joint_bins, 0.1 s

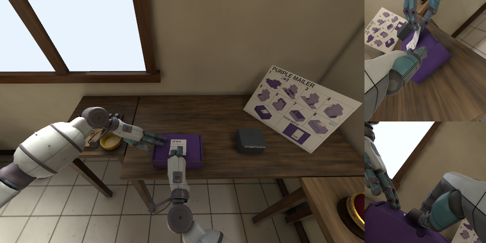R joints -4 15 -44 118 90 47 -96, 484 24 110, 85 -3 -53, 53 -1 85, 0, tips 21 48 153, 29 64 154, 6 65 155. L joints 34 50 -37 104 83 -63 -68, 578 217 53, 21 -4 -98, 3 100 -3, 37, tips 72 -128 92, 37 -179 117, 5 -191 123. Torso joints 551. Base. Head 0 49. Camera 129 0 728, 66 0 -75, 0 -100 0

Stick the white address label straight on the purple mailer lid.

128 128 128 128 128 128 128 1 128 128 128 128 128 128 128 128 128 128 128 128 128 128 128 128 74 128 128 128 128 128 128 129 129 128 128 128 128 128 128 128
